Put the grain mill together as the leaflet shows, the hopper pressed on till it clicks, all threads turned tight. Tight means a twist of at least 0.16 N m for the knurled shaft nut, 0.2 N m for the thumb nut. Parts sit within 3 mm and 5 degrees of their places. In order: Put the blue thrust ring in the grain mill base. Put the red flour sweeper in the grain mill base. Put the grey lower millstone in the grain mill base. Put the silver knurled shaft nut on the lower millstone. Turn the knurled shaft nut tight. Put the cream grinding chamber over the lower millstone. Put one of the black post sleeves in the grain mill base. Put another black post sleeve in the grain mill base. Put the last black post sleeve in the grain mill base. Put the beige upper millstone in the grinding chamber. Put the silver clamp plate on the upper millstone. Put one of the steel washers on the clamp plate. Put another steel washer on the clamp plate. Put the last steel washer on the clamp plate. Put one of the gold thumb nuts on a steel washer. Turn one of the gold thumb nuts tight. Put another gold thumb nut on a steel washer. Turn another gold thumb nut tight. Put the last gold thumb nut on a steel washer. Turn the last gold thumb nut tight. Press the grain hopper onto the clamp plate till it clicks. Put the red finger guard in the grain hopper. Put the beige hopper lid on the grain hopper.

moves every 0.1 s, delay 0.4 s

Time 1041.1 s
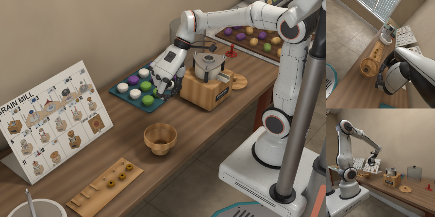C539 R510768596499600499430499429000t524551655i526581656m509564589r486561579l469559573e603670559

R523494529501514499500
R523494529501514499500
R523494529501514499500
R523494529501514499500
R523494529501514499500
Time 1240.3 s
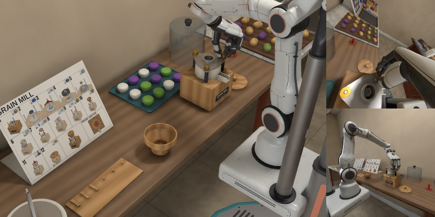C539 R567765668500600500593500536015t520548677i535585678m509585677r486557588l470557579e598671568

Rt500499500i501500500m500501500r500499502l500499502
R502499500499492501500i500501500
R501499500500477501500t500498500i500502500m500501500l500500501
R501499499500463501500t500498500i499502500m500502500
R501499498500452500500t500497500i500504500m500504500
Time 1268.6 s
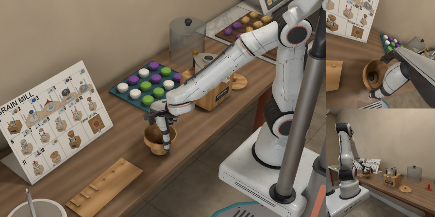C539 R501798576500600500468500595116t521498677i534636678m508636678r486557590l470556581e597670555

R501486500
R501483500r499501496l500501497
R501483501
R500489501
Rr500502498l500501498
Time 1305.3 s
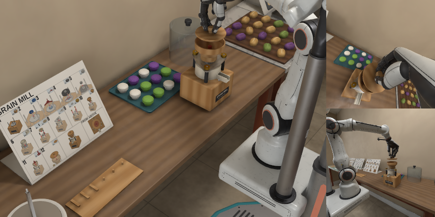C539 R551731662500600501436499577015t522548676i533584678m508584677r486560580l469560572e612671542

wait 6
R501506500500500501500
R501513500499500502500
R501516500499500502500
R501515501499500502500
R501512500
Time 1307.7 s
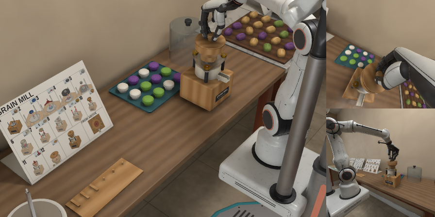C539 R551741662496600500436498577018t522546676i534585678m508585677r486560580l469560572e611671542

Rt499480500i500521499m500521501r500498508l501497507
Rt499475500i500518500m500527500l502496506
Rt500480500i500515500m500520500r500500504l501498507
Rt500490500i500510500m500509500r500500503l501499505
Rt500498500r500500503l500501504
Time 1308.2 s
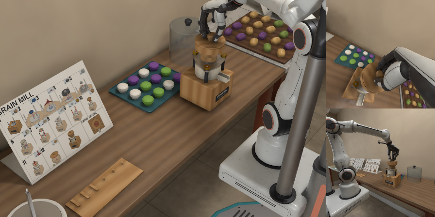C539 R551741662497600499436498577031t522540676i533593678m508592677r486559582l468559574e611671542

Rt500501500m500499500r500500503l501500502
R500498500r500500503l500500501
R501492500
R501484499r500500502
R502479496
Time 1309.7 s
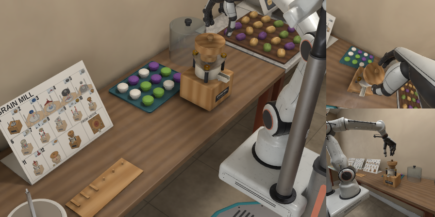C539 R558725651496600500436497577081t521515676i533617678m508618677r486557594l469555584e614674530

hold
hold
R500490500
R500480500
R500475500
R500476500
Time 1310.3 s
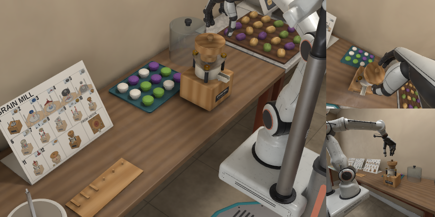C539 R558725651497600499436498577081t521515676i533617678m508618677r486557594l469555584e614674531

R500479500
R500484500
R500492500
R500497500
hold
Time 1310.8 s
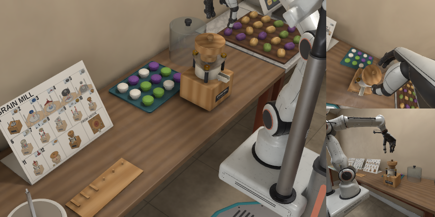C539 R558714651496600500436498577081t521515676i533617678m508618677r486557594l469555584e614673532

hold
hold
hold
hold
hold
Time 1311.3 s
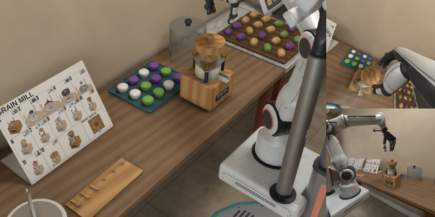C539 R558711651497600499436498577081t521515676i533617678m508618677r486557594l469555584e613673533

hold
hold
hold
hold
hold
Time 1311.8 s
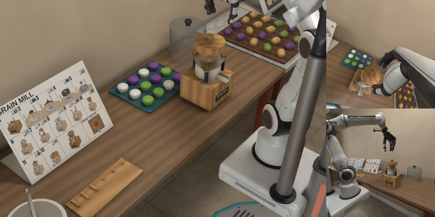C539 R558711651497600499436498577081t521515676i533617678m508618677r486557594l469555584e613673533

done
